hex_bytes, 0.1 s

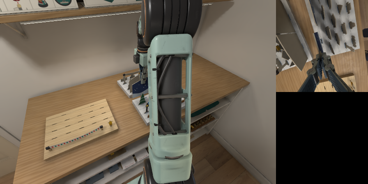R 27 448 588, -1 100 0, 45 0 -89, 2. Base. Head -27 43. Camera 636, 0 68 73, 100 0 0

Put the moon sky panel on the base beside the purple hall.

82D80C8327FA8047FEFFF800800800800800
